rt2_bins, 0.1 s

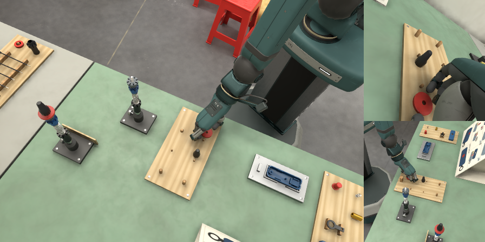R 519 -5 4, 1 5 -100, 99 -12 0, 25, tips 16 19 107, 16 75 108, 6 43 74. Camera 831 161 718, -35 -30 -89, -75 66 7

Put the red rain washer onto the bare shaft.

0 128 128 128 128 128 128 205 128 128 128 128 128 128 128 128 128
